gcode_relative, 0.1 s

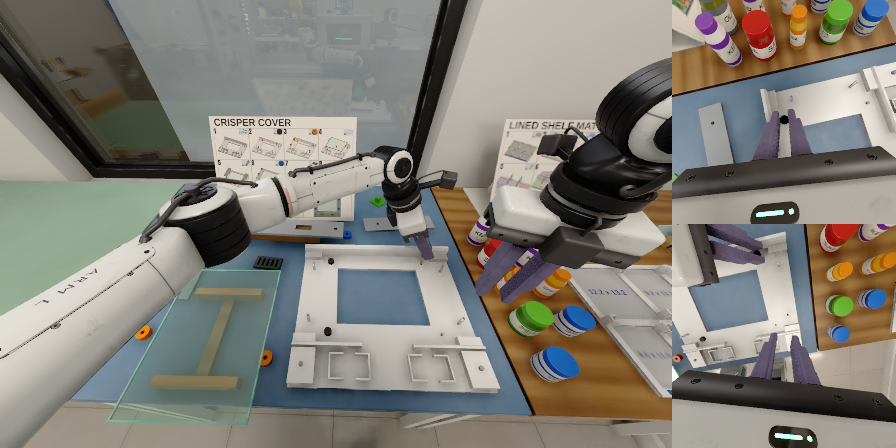R 330 -240 182, 0 0 -100, -33 -94 0, 24. L 497 -213 66, -5 -49 -87, -100 9 1, 15. Base. Camera 151 2 498, 71 2 -71, 2 -100 0

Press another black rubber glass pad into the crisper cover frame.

T2 G91 G1 X0.0 Y-0.1 Z-9.1 A0.0 B0.0 C0.0 S0.0
